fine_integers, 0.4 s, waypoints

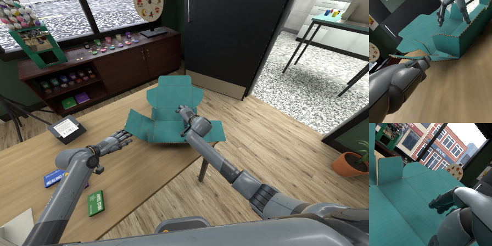R 650 -44 42, 42 15 -90, 84 30 44, 96, tips 15 -13 122, 29 104 124, 6 107 124, -18 107 121. L 481 275 29, 18 -11 -98, -86 46 -21, 28, tips 58 -103 74, 33 -141 98, 6 -153 101, -22 -144 97. Base. Head -6 50. Camera 124 -7 642, 64 -6 -77, -10 -100 0
64995,-4447,4201,16293,23139,5434,9600,1474,-1258,12173,2888,10427,12409,560,10710,12442,-1797,10685,12146,48088,27534,2924,-15528,26028,-2836,2758,5838,-10298,7366,3316,-14138,9773,560,-15274,10150,-2186,-14417,9716,0,0,0,-979,8804

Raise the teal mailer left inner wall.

65105,-4537,3286,16319,23053,5525,9600,1874,-1258,12173,2903,10494,12362,560,10743,12448,-1799,10690,12146,47756,22163,6737,-15691,26229,-2274,2866,5929,-10285,7357,3318,-14363,9565,560,-15287,10134,-2212,-14458,9687,-3,0,2,-983,8803
